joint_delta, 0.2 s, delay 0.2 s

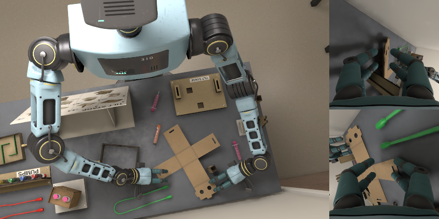R joints 68 19 -126 71 -7 14 -108, 449 27 812, 9 72 -69, -9 -68 -73, 40, tips 19 -28 131, 19 28 131, -19 25 130, -19 -28 131. L joints 16 26 -7 55 86 -70 81, 510 252 826, 31 -75 -59, 21 -55 81, 25, tips 19 21 131, 19 -21 131, -19 -21 131, -19 21 131. Torso joints 814. Base. Camera 446 44 2101, -21 3 -98, 13 99 0

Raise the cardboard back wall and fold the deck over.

R494499505495499500496502t500500500i500502500m500515502r500500500 L521475480476477525502501t500501500i500500500m500500500r500500500 B500500500
